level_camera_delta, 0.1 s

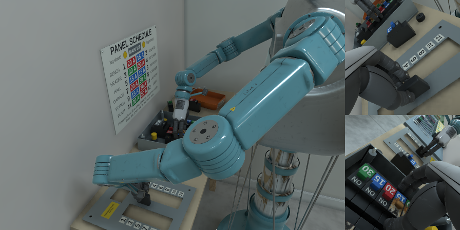R 22 563 805, 1 100 0, -35 0 -94, 54, tips 15 12 124, 24 81 125, 6 82 125. L -118 598 513, 0 100 0, -35 0 -94, 8, tips 14 -33 125, 24 -56 126, 6 -57 126. Base. Camera 631, -2 51 86, 100 3 0

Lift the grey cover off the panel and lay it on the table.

R501501500500500500500t500500500i500500500m500500500 L500506500500500500492t503480493i497512495m499509496 B500500500
